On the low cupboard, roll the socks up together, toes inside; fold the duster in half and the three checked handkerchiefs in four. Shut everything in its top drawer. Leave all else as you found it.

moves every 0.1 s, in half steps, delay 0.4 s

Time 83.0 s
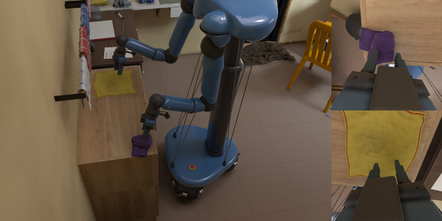C545 R424815652480598493450496586045e510787658 L474817522471595491495508600050e559790554

L491504502496496489504
L483506505492492478500
L478506506490492476500
L481510505490492476500
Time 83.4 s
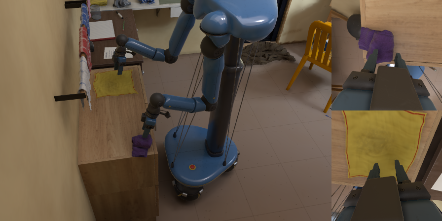C545 R424815652480598493450496586045e510787658 L474817522470595490495508599050e561790555

L487512502491492474500
L494512501490492476500
L500516502493494482500
L502520500496498491500
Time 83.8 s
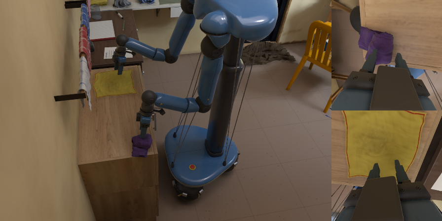C545 R424815652480598493450496586045e510787658 L471819523485597483491516598054e553790552

L502528500499500496500
L500532500
L500530498
L502524500
